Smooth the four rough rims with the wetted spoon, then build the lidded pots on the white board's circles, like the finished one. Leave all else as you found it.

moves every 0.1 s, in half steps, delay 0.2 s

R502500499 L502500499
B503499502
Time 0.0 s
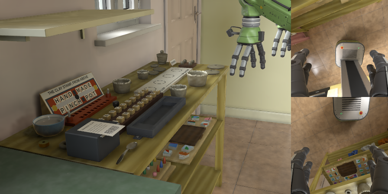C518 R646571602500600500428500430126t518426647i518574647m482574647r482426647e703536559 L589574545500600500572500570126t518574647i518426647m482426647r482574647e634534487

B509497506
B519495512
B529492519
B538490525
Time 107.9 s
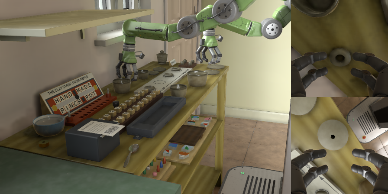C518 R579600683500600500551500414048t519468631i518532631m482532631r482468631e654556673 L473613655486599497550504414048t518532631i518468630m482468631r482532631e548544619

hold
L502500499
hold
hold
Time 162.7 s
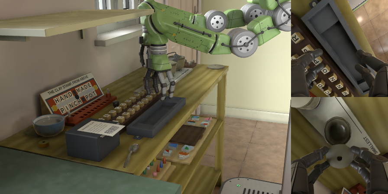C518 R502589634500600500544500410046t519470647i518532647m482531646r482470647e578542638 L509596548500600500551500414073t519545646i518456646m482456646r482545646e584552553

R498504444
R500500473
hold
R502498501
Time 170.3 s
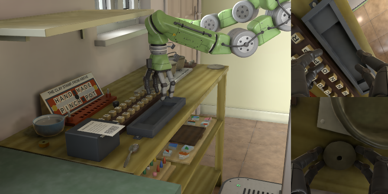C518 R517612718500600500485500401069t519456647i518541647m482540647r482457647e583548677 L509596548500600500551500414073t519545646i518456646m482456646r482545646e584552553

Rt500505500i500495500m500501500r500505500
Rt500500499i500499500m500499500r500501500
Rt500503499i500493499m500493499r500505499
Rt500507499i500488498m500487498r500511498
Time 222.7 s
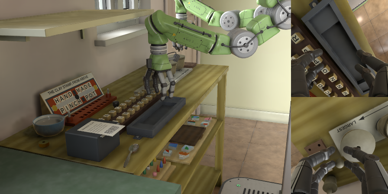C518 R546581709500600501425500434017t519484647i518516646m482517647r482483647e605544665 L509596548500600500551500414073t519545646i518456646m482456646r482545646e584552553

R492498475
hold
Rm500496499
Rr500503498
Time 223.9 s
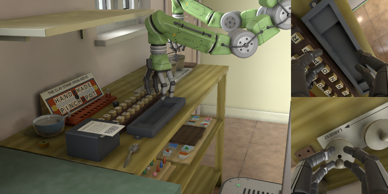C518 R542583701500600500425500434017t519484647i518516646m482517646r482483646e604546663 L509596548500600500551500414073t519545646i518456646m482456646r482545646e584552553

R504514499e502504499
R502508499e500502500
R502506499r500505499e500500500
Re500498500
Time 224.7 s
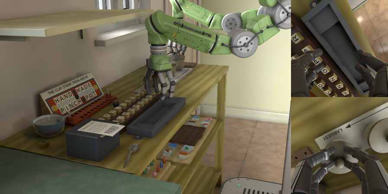C518 R542587701500600500425500434017t519484647i518516646m482517647r482483647e605546662 L509596548500600500551500414073t519545646i518456646m482456646r482545646e584552553

R502502499t500493500i500507500m500503498r500497499
Rt500488500i500513500m500511499r500489500
Rt500484500i500516500m500519499r500481499
R502496499t500483500i500518500m500521501r500479500
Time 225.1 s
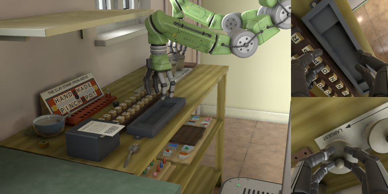C518 R542588701500600500425500434025t519479647i518520646m482518646r482482646e605546662 L509596548500600500551500414073t519545646i518456646m482456646r482545646e584552553

Rt500487500i500514500r500485500
R502494499t500493500
R502490499
R502478499
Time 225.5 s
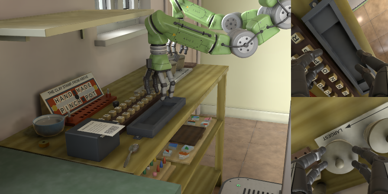C518 R542587701500600500425500434060t519462647i518537647m482538646r482462646e605546662 L509596548500600500551500414073t519545646i518456646m482456646r482545646e584552553

R504470499
R511468496
R524474490
R540478481
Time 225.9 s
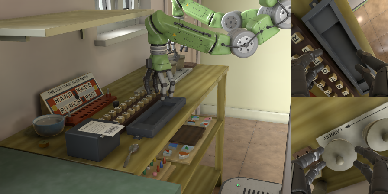C518 R542583701500600500425500434066t519459647i518541647m482540646r482459646e606543662 L509596548500600500551500414073t519545646i518456646m482456646r482545646e584552553

R551478476
R546482480
R533486486
R517494493
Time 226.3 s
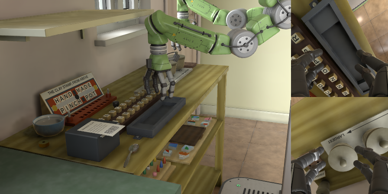C518 R549579697500600500425500434066t519459647i518541647m482540646r482459646e611542659 L509596548500600500551500414073t519545646i518456646m482456646r482545646e584552553

R506498498
hold
hold
R522502512t500497500i500502500m500503500r500497500
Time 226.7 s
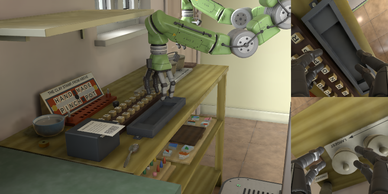C518 R553577696500600500425500434066t519459647i518541647m482540646r482459646e615540657 L509596548500600500551500414073t519545646i518456646m482456646r482545646e584552553

R544504526t500492500i500508500m500509500r500492500
R568506544t500488500i500512500m500512500r500488500
R582508556e534512502
R592510562e532514503
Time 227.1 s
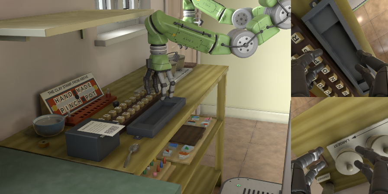C518 R559578699500600500425500434076t519454647i518545647m482546647r482455647e619541657 L509596548500600500551500414073t519545646i518456646m482456646r482545646e584552553

R592510560i500502500e528510504
R574506550
R553506536
R528504516
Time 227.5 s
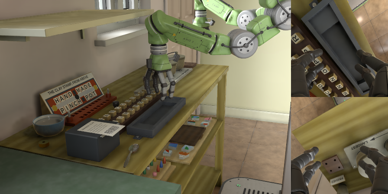C518 R577580712499600500425499434090t519447647i518553647m482552646r482447646e625543657 L509596548500600500551500414073t519545646i518456646m482456646r482545646e584553553

R509500503
hold
hold
R502500499
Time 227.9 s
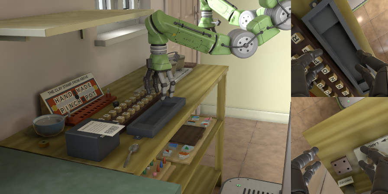C518 R582580715500600500425500434090t519447647i518553647m482553646r482447646e626543657 L509596548500600500551500414073t519545646i518456646m482456646r482545646e584553553

hold
hold
hold
hold
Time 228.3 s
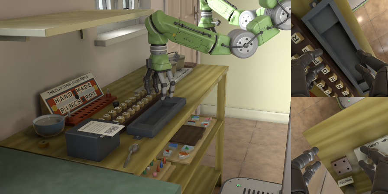C518 R582580715500600500425500434090t519447647i518553647m482553646r482447646e626543657 L509596548500600500551500414073t519545646i518456646m482456646r482545646e584553553

hold
hold
hold
hold
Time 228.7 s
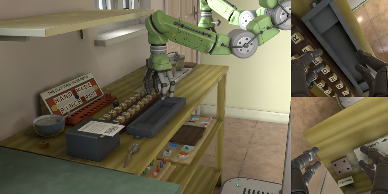C518 R582580715500600500425500434090t519447647i518553647m482553646r482447646e626543657 L509596548500600500551500414073t519545646i518456646m482456646r482545646e584553553

hold
hold
hold
hold
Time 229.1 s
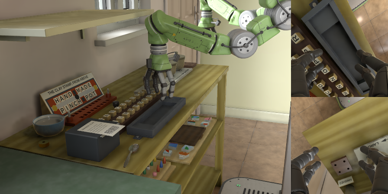C518 R582580715500600500425500434090t519447647i518553647m482553646r482447646e626543657 L509596548500600500551500414073t519545646i518456646m482456646r482545646e584553553

hold
hold
hold
hold
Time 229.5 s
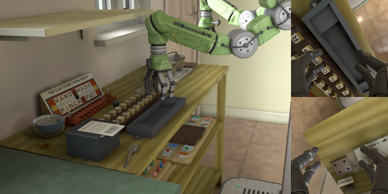C518 R582580715500600500425500434090t519447647i518553647m482553646r482447646e626543657 L509596548500600500551500414073t519545646i518456646m482456646r482545646e584553553

done
